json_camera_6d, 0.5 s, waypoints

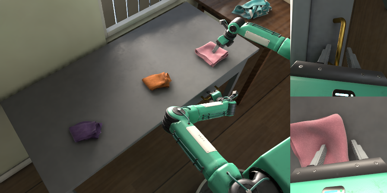R 457 -299 1481, -22 44 87, 79 -44 42, 66. L 390 -3 1418, -19 -29 94, 42 84 35, 41. Base. Camera 1842, -2 -56 -83
{"right": {"position": [0.457, -0.299, 1.481], "rotation": [-0.569, -0.783, 0.252, 0.793, -0.441, 0.420], "gripper": 0.066}, "left": {"position": [0.390, -0.003, 1.418], "rotation": [0.887, -0.459, 0.043, 0.418, 0.840, 0.345], "gripper": 0.041}, "base": [0.000, 0.000, 0.000]}

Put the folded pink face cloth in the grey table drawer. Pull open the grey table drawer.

{"right": {"position": [0.458, -0.297, 1.483], "rotation": [-0.572, -0.777, 0.263, 0.794, -0.445, 0.414], "gripper": 0.030}, "left": {"position": [0.390, -0.003, 1.418], "rotation": [0.887, -0.461, 0.043, 0.420, 0.840, 0.344], "gripper": 0.012}, "base": [0.000, 0.000, 0.001]}
